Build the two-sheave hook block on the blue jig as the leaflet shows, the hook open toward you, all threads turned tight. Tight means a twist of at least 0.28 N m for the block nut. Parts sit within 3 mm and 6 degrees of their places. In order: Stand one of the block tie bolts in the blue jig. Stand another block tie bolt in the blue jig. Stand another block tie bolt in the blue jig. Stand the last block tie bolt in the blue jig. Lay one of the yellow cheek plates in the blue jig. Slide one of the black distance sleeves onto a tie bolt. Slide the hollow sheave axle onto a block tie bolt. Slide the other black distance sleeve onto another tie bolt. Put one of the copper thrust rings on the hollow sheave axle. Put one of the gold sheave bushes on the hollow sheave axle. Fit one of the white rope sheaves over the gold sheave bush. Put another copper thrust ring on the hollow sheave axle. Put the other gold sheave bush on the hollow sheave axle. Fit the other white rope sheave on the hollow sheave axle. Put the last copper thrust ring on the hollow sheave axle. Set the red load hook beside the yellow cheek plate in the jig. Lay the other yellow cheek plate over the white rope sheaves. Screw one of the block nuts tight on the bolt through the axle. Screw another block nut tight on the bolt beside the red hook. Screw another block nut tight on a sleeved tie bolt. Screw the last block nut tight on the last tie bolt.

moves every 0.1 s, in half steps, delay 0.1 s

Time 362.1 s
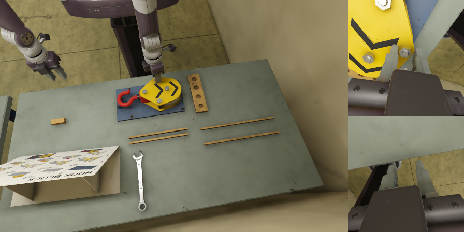C568 R376672361500600500401500484035e382547375 L479684371501600500441500580029e481557379

L501498502500386500500
L501498502500384500500
L501498502498386501500
L501500502498384501500
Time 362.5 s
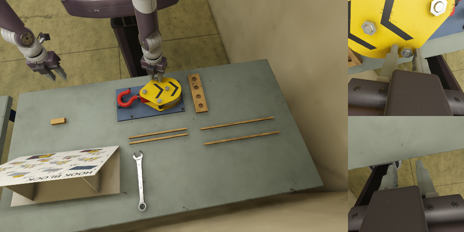C568 R376672361500600500401500484035e382547375 L479684371501600501402501518029e480557378

L501500502501384502500
L501498502501384502500
L501498502498384501500
L501498502498386501500
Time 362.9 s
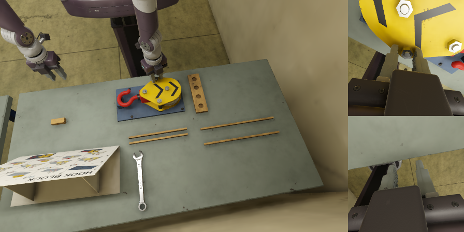C568 R376672361500600500401500484035e382547375 L479684371501600501422501437029e481557378

L501498502501384502500
L501498502501386502500
L501500502498386501500
L501498502498384501500
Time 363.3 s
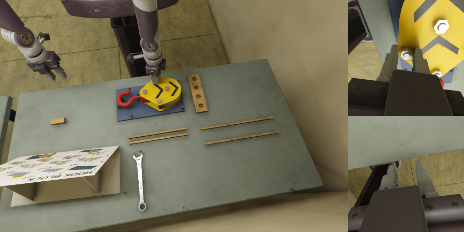C568 R376672361500600500401500484035e382547375 L479684371500600501497501400029e481557378

L502498504500384500500
L501498502500394500500
L501500502500434500500
L501498502498476501500
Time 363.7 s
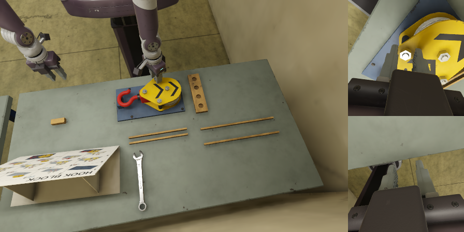C568 R376672361500600500401500484035e382547375 L479684371501600501569500428029e481557379

hold
L501498502500500500500
hold
hold
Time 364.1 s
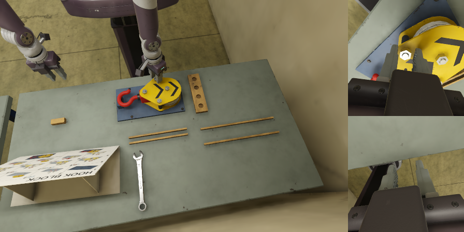C568 R376672361500600500401500484035e382547375 L479684371501600500573500432029e481557379

L501500502500508500471
L502500504500522500500
L502498504500556500500
L502498504500592500500
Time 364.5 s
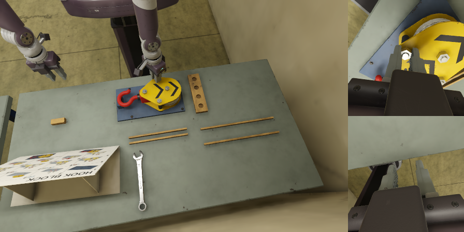C568 R376672361500600500401500484035e382547375 L479684371501600500564500423018e480558379

L502498504500610500500
L502498504500614500500
L500498504500612500500
L501498506502612499500
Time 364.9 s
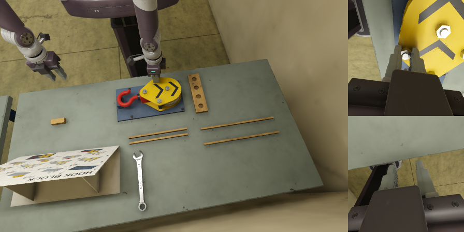C568 R376672361500600500401500484035e382547375 L479684371500600500489500401018e481558380

L501498506501612497500
L501498506499614498500
L502498508502612499500
L504498507502612499500
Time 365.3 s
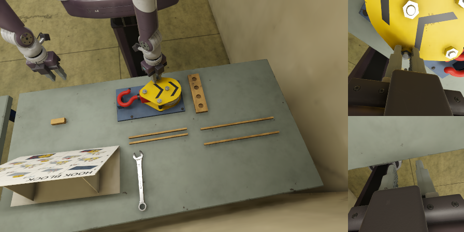C568 R376672361500600500401500484035e382547375 L479684370500600500413500450018e481558379

L504498507502612499500
L505498509501612497500
L505498509501612497500
L505498509501612497500
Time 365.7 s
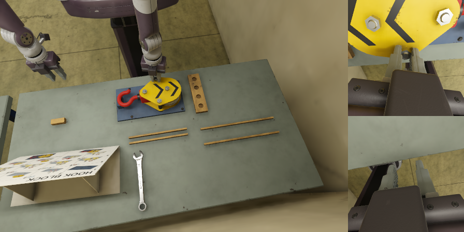C568 R376672361500600500401500484035e382547375 L478684370500600500402500520018e481558379

L505498509501612497500
L506498508499612498500
L506498508499610498500
L506498508499612498500
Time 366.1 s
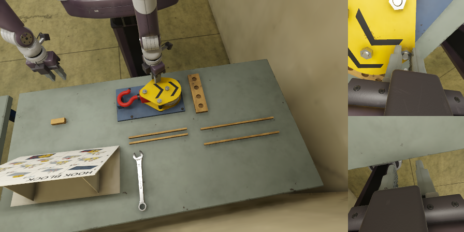C568 R376672361500600500401500484035e382547375 L478684370500600500449500586018e481558380

L506498508499614498500
Re501500502 L508498507499614498500e493496477
L508500507500612500500
L508500507502606499500
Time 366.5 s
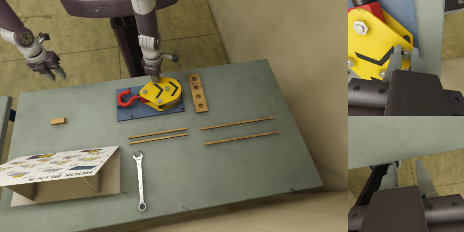C568 R376672361500600500401500484035e382547375 L478684371500600500540500592018e480558377

L508500507501566497500
L507500505501528497500e494500483
Re498500501 Le492498475
hold
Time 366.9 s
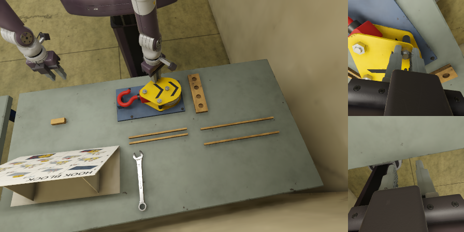C568 R376672361500600500401500484035e382547375 L478684371499600500564501577018e480557375

hold
hold
L507500505501502497517
hold
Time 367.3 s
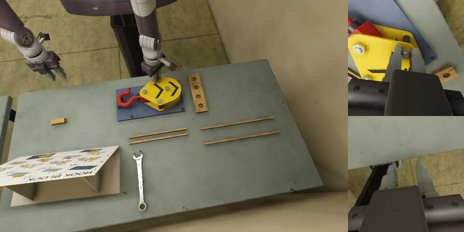C568 R376672362500600500401500484035e383547376 L479685371500600501564500577036e480558375

hold
hold
hold
L499498503
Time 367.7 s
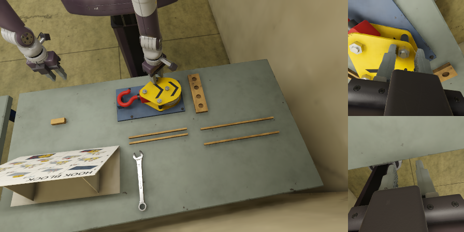C568 R376672361500600500401500484035e382547375 L479685371500600501565499576035e480558376

hold
hold
hold
L506480504500494500500
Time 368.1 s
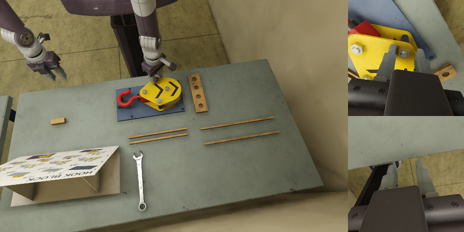C568 R376672361500600500401500484035e382547375 L479685371501600501565499576035e480557375

L514462506500486500500
L533454512500466500500
L554458518500444500500
L567466522500428500500
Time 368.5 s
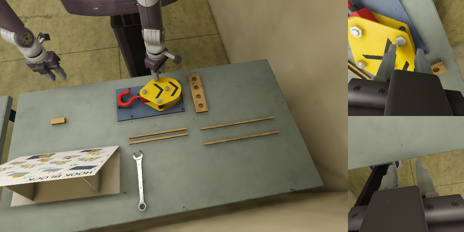C568 R376672361500600500401500484035e382547375 L485676372500600500545500589035e486549379

L575470525500420500500
L578472526500416500500
L581472526500414500500
L582474528500412500500
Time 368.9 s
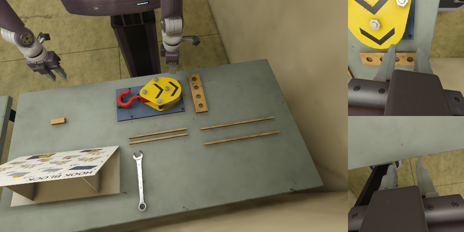C568 R376672361500600500401500484035e382547375 L499670376500600500494500600035e496544384

L582474528499412498500
L580474529501412497500
L579474527502412499500
L581474526502410499500
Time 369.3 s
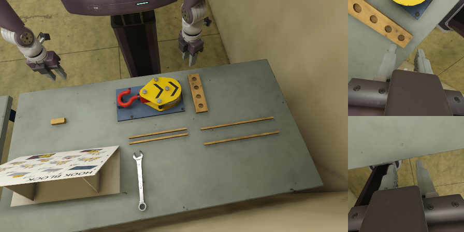C568 R376672362500600500401500484035e382547375 L516664381500600500435500576035e510538390

L579476527502412499500
L579476527501414497500
L573478526501420497500
L562480525502430499500
